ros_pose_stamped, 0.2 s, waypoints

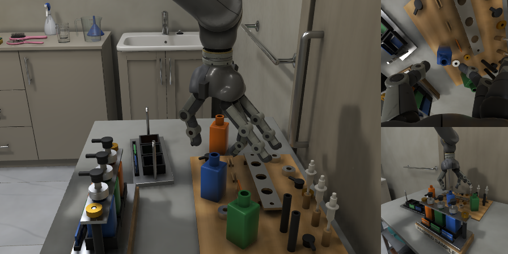R 631 217 150, 0 0 -100, 96 -29 0, 69, tips 0 -47 176, 30 125 157, 0 45 178, -30 125 157. Camera 748 -539 537, -20 89 -42, 98 22 0
pose: {position: {x: 0.6312, y: 0.2168, z: 0.1495}, orientation: {x: -0.803, y: -0.596, z: 0.000, w: 0.001}}
gripper: {position: 0.0686}
thumb: {thumb_x: 0.0000, thumb_y: -0.0470, thumb_z: 0.1758}
index: {index_x: 0.0303, index_y: 0.1246, index_z: 0.1567}
middle: {middle_x: 0.0000, middle_y: 0.0449, middle_z: 0.1779}
ring: {ring_x: -0.0303, ring_y: 0.1247, ring_z: 0.1569}

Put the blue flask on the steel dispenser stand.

pose: {position: {x: 0.6313, y: 0.2169, z: 0.1304}, orientation: {x: -0.803, y: -0.596, z: 0.000, w: 0.000}}
gripper: {position: 0.0596}
thumb: {thumb_x: 0.0000, thumb_y: -0.0420, thumb_z: 0.1758}
index: {index_x: 0.0303, index_y: 0.1240, index_z: 0.1574}
middle: {middle_x: 0.0000, middle_y: 0.0399, middle_z: 0.1779}
ring: {ring_x: -0.0303, ring_y: 0.1246, ring_z: 0.1570}
